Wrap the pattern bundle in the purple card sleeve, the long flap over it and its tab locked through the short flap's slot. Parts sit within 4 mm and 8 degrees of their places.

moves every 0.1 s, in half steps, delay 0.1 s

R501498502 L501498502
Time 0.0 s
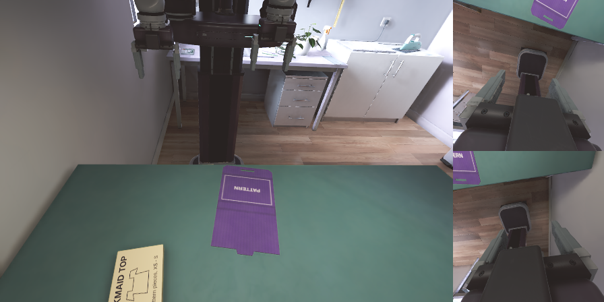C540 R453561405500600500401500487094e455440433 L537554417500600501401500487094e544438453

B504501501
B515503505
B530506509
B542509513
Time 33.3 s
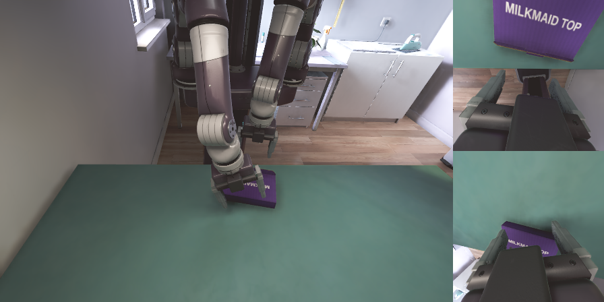C540 R517609333531595501406531489094e488501376 L533610384501599510401500511094e546490410

R480470482502502510500 L511478506504500499500
hold
hold
hold
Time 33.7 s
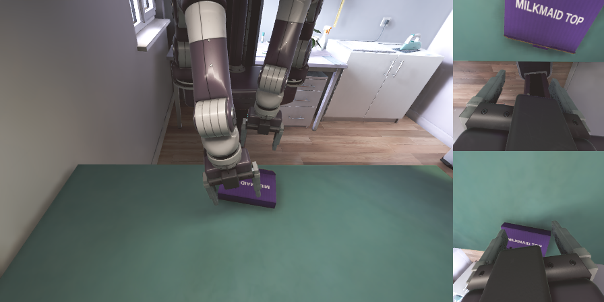C540 R513604329525597502404526491094e488499376 L534606385501599512401500511094e547489411

hold
hold
L501498502
R501498502
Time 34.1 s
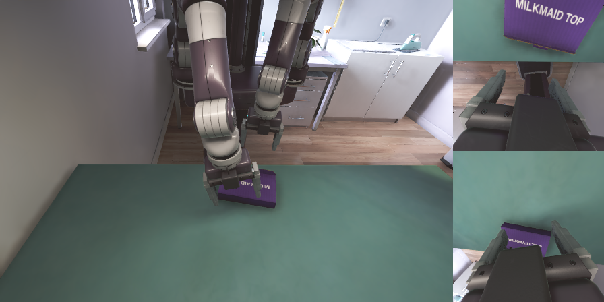C540 R513604329525597502404526491094e488499376 L534606385501599512401500511094e547489411

hold
hold
hold
hold
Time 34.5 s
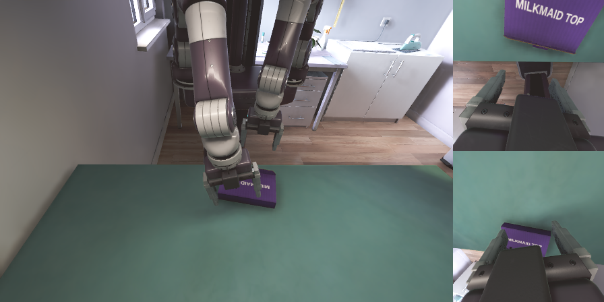C540 R513604329525597502404526491094e488499376 L534606385501599512401500511094e547489411

done
